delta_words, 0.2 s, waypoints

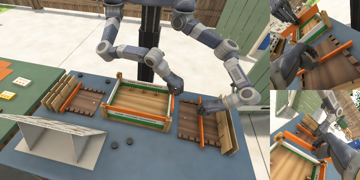R 210 580 530, 5 100 -7, 97 -6 -24, 3, tips 14 38 124, 24 56 125, 5 56 125, -10 43 56, -22 42 51. L 388 682 470, -5 100 2, 97 6 -24, 15, tips 15 -32 125, 24 -61 125, 6 -61 125, -10 -40 66, -21 -39 59. Base. Camera 749, 1 73 69, 100 -1 0

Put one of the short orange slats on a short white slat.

R left 2 down 7 tipaway 1 cw 1 close 3t502519493i498490497m500491496r500500500l500500500 L right 0 close 1t500500500i500500500m500500500l500500500 B500500500
